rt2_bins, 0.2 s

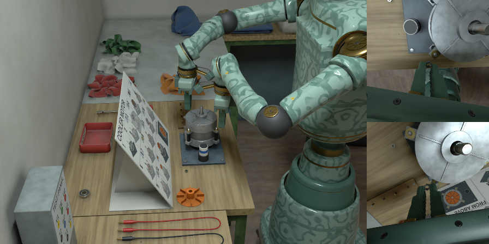R 531 -46 135, -1 1 -100, 26 97 1, 9. L 425 83 135, 1 -1 -100, -27 -96 1, 9. Base. Camera 635 1354 946, -5 -84 -53, -100 7 -1

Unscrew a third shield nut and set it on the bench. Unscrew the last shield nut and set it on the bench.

0 109 105 128 128 128 128 240 114 147 128 128 128 128 240 128 128 128
